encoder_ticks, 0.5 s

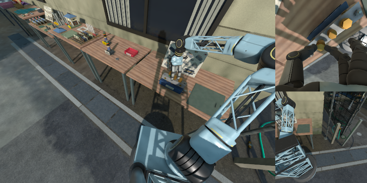R joints 39 51 69 97 -51 70 -160, 739 56 1011, -1 1 -100, -92 -39 0, 21, tips 0 -25 176, 30 94 176, 0 20 178, -30 94 177. Torso joints 485. Base. Camera 11 220 1625, 56 13 -82, 23 -97 0
2494,2634,2836,3149,1471,2841,227,21,0,-25,176,30,94,176,0,20,178,-30,94,177,485,0,0,2048

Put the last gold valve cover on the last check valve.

2492,2641,2825,3159,1461,2824,233,6,0,-10,170,30,95,176,0,-4,168,-30,94,177,485,0,0,2048
